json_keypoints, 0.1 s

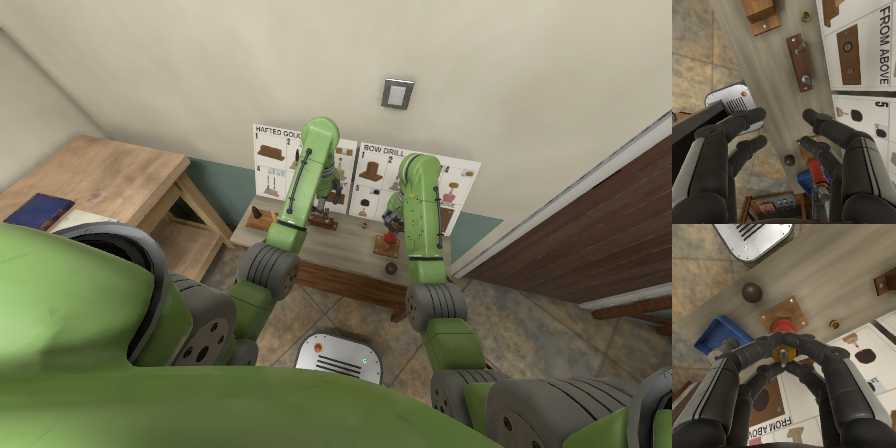R 529 -84 165, 0 0 -100, 49 87 0, 0, tips 19 -6 146, 18 5 145, -18 7 146, -18 -5 145. L 506 151 236, 0 1 -100, 94 -35 0, 40, tips 18 28 147, 18 -28 147, -18 -28 147, -18 28 147. Base. Camera 102 17 807, 51 13 -85, 24 -97 0
{"right": {"points": [528.4, -83.7, 284.6, 523.8, -92.7, 164.7, 533.6, -75.3, 164.6], "thumb": [19.3, -6.2, 145.6], "index": [18.4, 5.4, 145.2], "middle": [-18.4, 7.2, 146.2], "ring": [-18.4, -5.1, 145.3]}, "left": {"points": [506.3, 150.8, 356.0, 534.2, 141.1, 236.0, 478.3, 161.8, 236.1], "thumb": [18.2, 27.9, 146.9], "index": [18.4, -27.8, 146.8], "middle": [-18.4, -27.8, 146.5], "ring": [-18.4, 27.8, 146.8]}, "base": [0.0, 0.0, 0.000]}

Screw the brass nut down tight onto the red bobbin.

{"right": {"points": [527.7, -83.9, 284.9, 523.5, -93.2, 164.9, 532.4, -75.3, 164.8], "thumb": [18.3, -11.2, 144.6], "index": [18.4, 9.4, 144.2], "middle": [-18.4, 8.2, 144.2], "ring": [-18.4, -9.1, 144.3]}, "left": {"points": [506.2, 150.8, 356.0, 534.2, 141.0, 236.0, 478.1, 161.8, 236.1], "thumb": [18.2, 28.0, 146.9], "index": [18.4, -27.9, 146.7], "middle": [-18.4, -27.9, 146.5], "ring": [-18.4, 27.9, 146.8]}}
